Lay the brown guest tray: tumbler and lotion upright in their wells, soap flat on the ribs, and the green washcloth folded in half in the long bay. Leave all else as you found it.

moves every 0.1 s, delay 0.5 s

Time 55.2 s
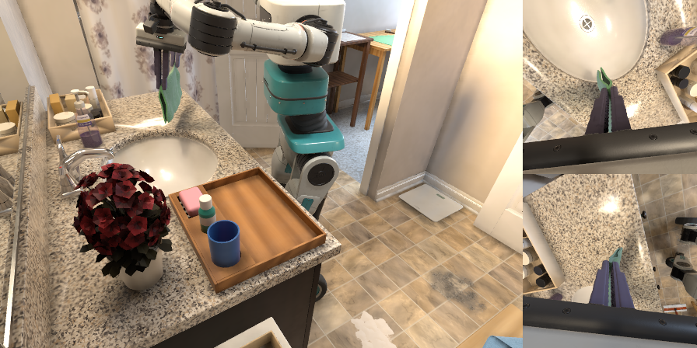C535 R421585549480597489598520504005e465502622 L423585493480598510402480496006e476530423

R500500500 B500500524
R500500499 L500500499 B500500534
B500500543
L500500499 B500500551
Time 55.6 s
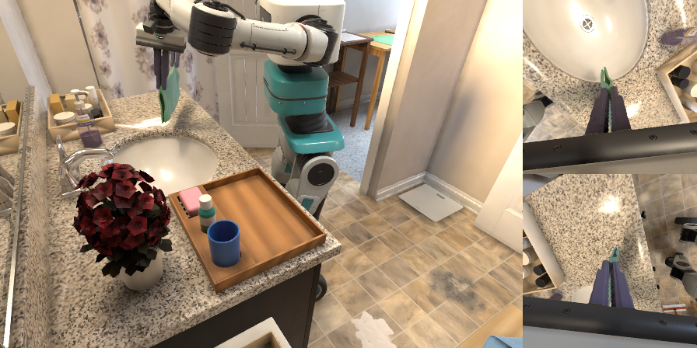C535 R421585549481598489598520504005e464502622 L423585493480598509402481496006e476530423

B500500558
R500500499 L501500499 B500500565
B500500570
B500500574
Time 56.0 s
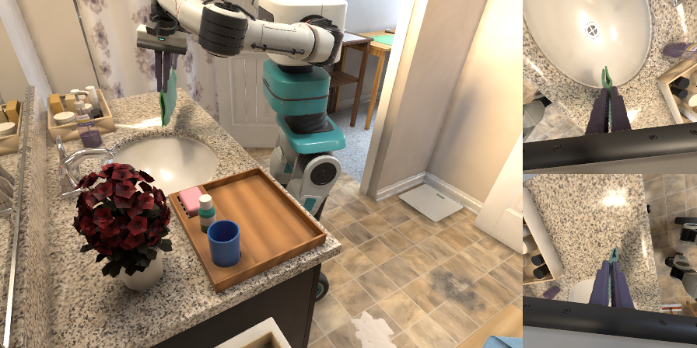C535 R420585539482598488597520512005e456502614 L427585483480598508403481488006e487530417

B500500577
B500500578
B500500578
B500500576
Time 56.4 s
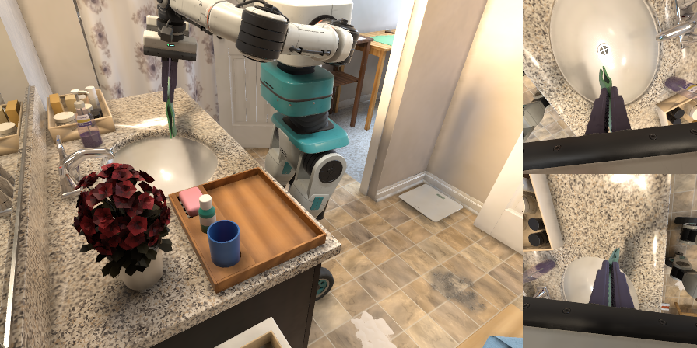C535 R420585516484598484593520530005e441502596 L438585463479598504407481470006e511530409

B500500573
B500500569
B500500564
B500500558
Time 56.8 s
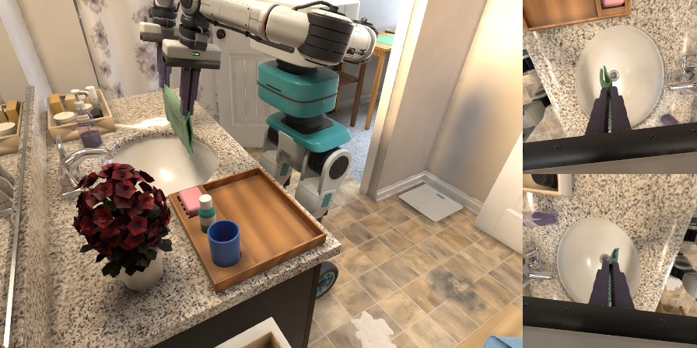C535 R427585488489598481584520551005e428502570 L457585441478598499417481448006e541530406

B500500550
B500500541
L499500500 B500500532
R499500501 B500500522
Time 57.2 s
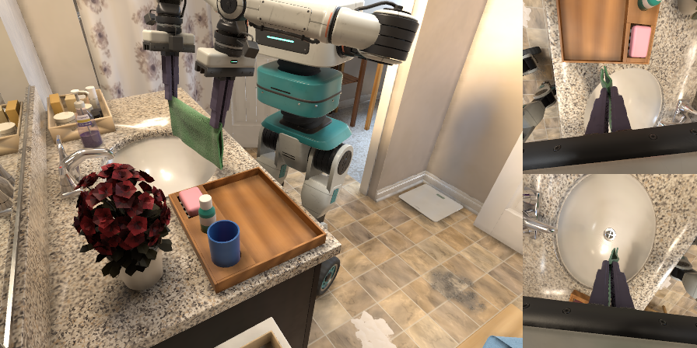C535 R439585464493598479570520569005e422502545 L479585425479598494430481431006e567530409

B500500512
R499500501 L499500501
hold
hold
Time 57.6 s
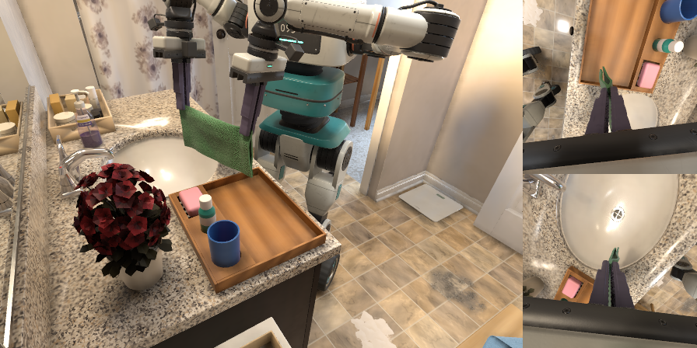C535 R450585451496598478559520578005e421502530 L495585417480598491441481422006e583530414

hold
hold
hold
hold
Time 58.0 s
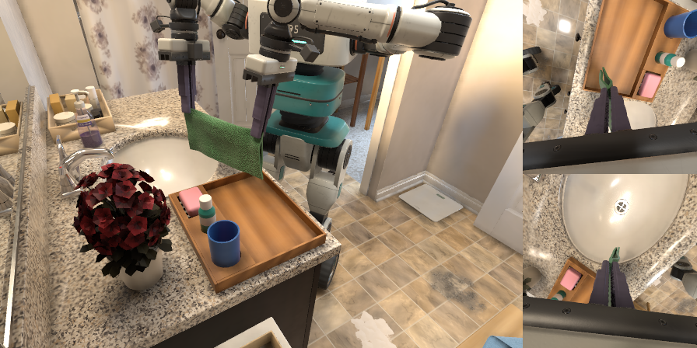C535 R452585448497598478557520580005e421502528 L498586416480598490443481420006e585530415

R505500491499503501500 L500500488499503501500
R510501480498506502500 L501501474498506502500
R515501470498509503500 L502502463498508503500
R517501464497511503500 L502502456498509503500
R519502462496512504500 L501501454497510503500
R518501462496512504500 L501501454496510503500
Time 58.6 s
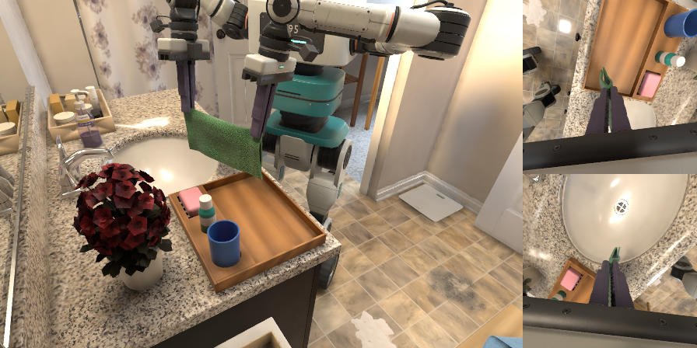C535 R452585448496597478557520579005e422501526 L498585415480598490443480421006e586530415

R518501462496512504500e537498466 L502501454496510504500
R518501463496512504500e538500468 L501501453496510504500
R515502468496512504500e534503473 L502501454496511503500
R512503474496511503500 L501501456496511503500
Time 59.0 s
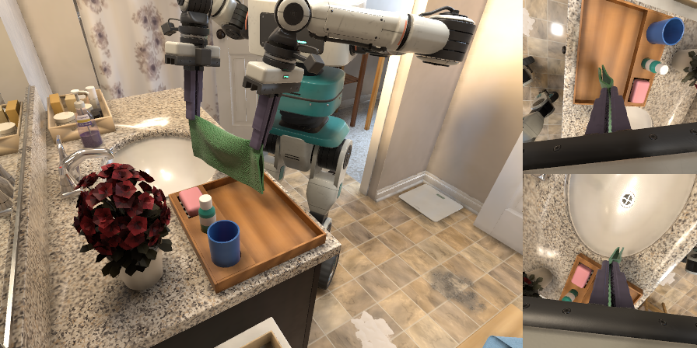C535 R459586434489596476567525569005e433498511 L498586398475596490434476429006e589534414

R508504480496507503500 L500502464496509504500
R506507485497503503500 L499504473496508504500
R504511490497500504500 L498507480496505503500
R501515495497500504500 L498511485497501503500
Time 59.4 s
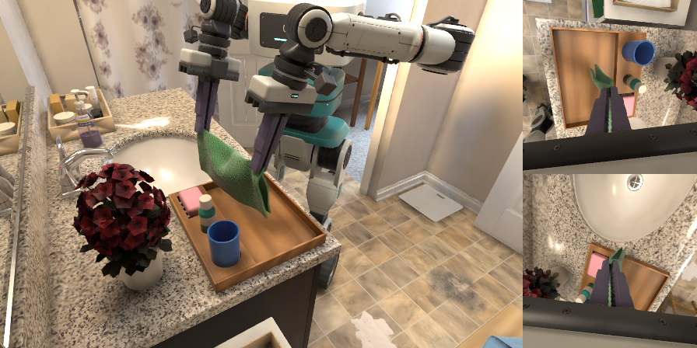C535 R467586418478594474577533554005e449499496 L499587378469594490425469442006e587537413

R504518501497500504500 L500515492497500504500
R508519504497500504500e508504495 L503518499497500505500
R512518507498500504500e505507494 L509520504497500504500
R514517508498500503500e503509493 L513520507498500504500
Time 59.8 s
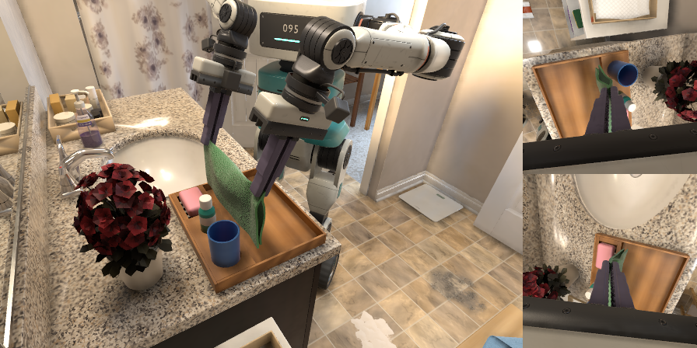C535 R471589409471592473580539545005e457502489 L499588363462592490420462454006e584540413

R515517509498500503500e502511492 L515519509498500504500
R516518510498500503500e503513491 L517519510499500503500
R516518510498500504500e506513490 L518519510498500503500
R517518510498500504500e508515489 L518520510498500504500
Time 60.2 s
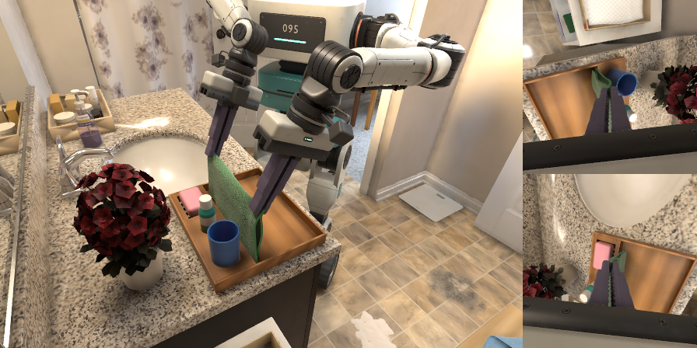C535 R473597410465589469577546544005e460504487 L500595360457589487422456456006e591546413

R517519510498500504500e506520488 L519521511498500505500
R518520510498500504500e504526487 L519521511498500504500
R517519510498500504500e505528487 L519520511498500504500
R517518510498500503515e505529488 L519520511498500504515
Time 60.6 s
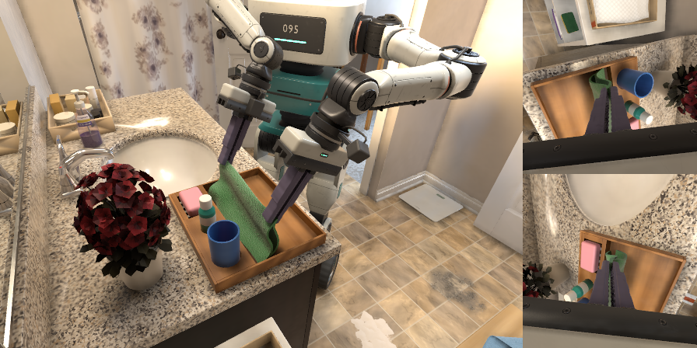C535 R480605414461586466575551542005e462510483 L507604364452586484424451457006e604551415

R516516509498500503500e505527490 L517518510498500504500
R512514508e505521493 L513514508
R507508504499500501500e504512496 L508508504499500501500
hold
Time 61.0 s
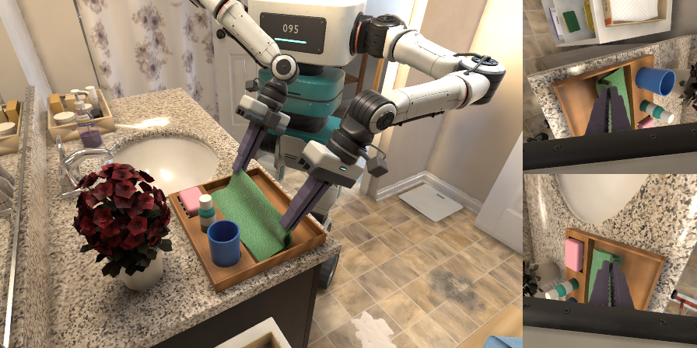C535 R488613418456582464572556541005e464520477 L515613369447583481428444459006e618555420

hold
hold
hold
hold
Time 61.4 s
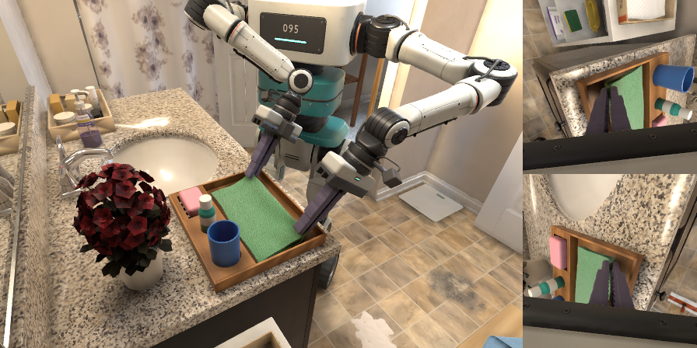C535 R494620422453580462570560540018e466529474 L522620373443579479431440461014e625557424

R506482504502500497500 L506482504502500497500
R509466506504500493500 L509466506504500493500
R494472497506500491500 L494472497506500491500
R478489487507500490500 L477490487507500489500
R480510488506500489500 L480511489506501489500
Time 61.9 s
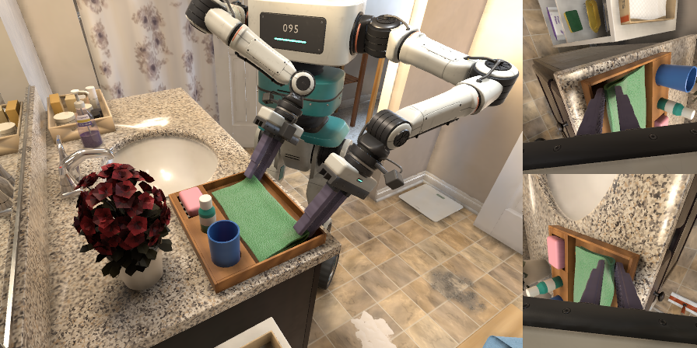C535 R494620422453579462569560539020e466529474 L522620373443579479431439461021e625557424

R494525497505500491500 L494524497505500491500
R505525503503500494500 L506525502503500494500e488503496
R508518504502500497500 L508518504501500497500e500501500
R506503503 L506502504
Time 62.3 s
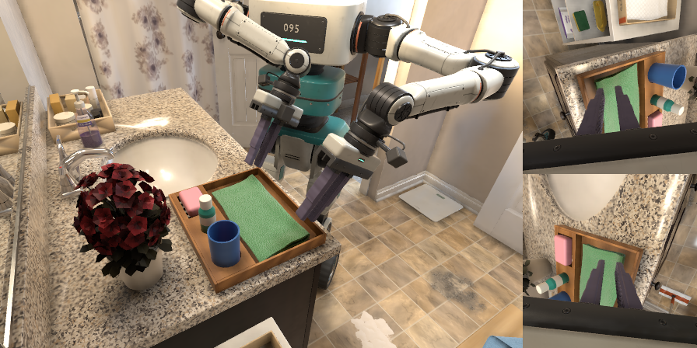C535 R492609420463587468576548544020e456524478 L520610372453587485424452456021e616552419

R506485503500500500520 L506485503500500499520
R508466505 L508466504
R510455507500500500540 L511455507500500500540
R513450508500500500540 L514450508500500501540
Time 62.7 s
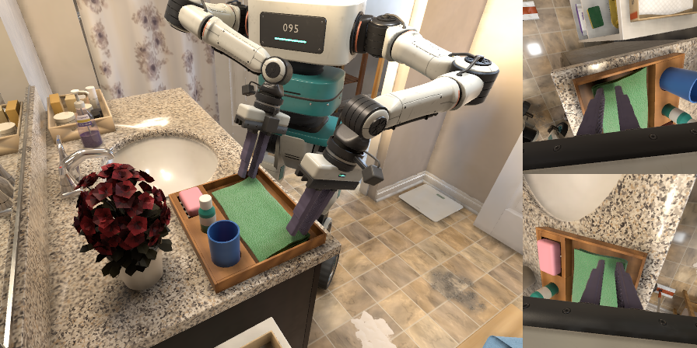C535 R492619420473592473581537546020e452531478 L519620372462592490419462454021e609553417

R515451509500500501540 L515451509500500501540
R516457509500500501540 L515457510500500501540
R515466509499501501536 L515466509500500501525
R510482506 L509481505
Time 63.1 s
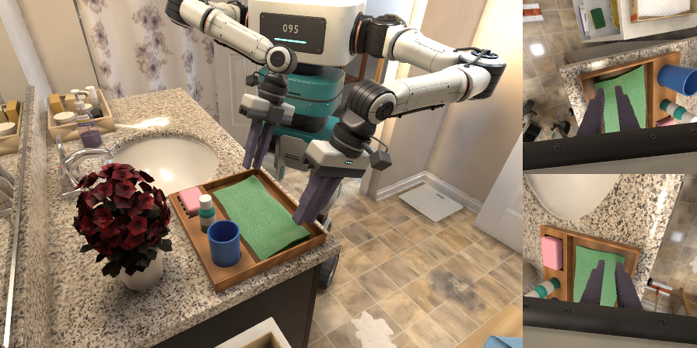C535 R495606422473592473581537546024e452524480 L523607374463592490419463455035e613549418

R503495502500500501500
R499500499
L500501500
hold
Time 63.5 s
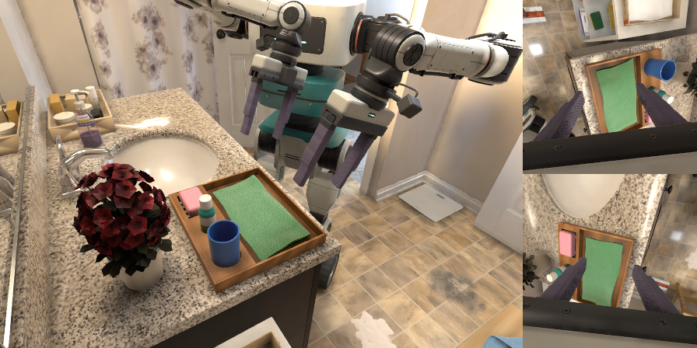C535 R502587426472592472580538545100e456514482 L530588378461591489420461455101e620543421

hold
hold
hold
hold
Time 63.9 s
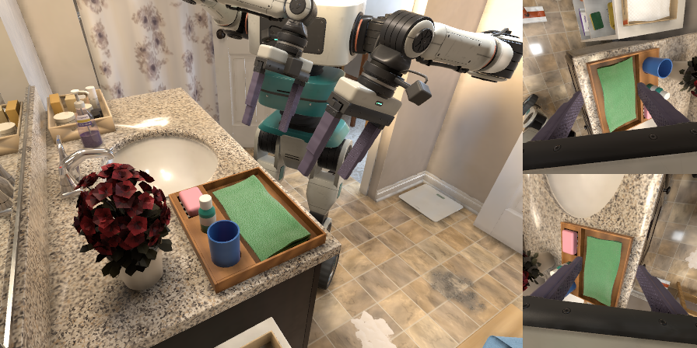C535 R503586427471592472580539545100e457514482 L531586378461592490420461455101e620543421

hold
hold
hold
hold
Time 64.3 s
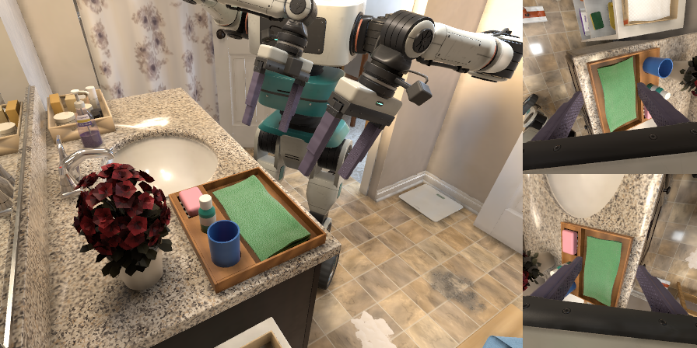C535 R503586427471592472580539545100e457514482 L531586378461592490420461455101e621543421

hold
hold
hold
hold
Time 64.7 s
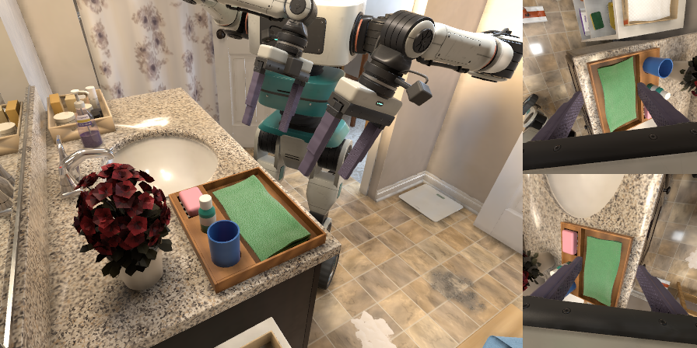C535 R503586427471592472580539545100e457514482 L531586378461592490420461455101e621543421

done
